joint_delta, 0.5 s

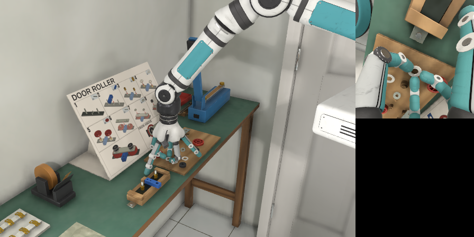R joints -29 65 78 0 37 40, 596 299 14, 0 0 -100, 98 -20 0, 18, tips 0 -17 132, 99 -32 140, 10 14 133, -10 13 132, -103 -34 138. Torso joints 769. Camera -153 959 665, 65 -61 -44, -68 -73 1

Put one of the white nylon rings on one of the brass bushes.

R424447500499553462485t500503498i494502503m498498498r502498498l501500501
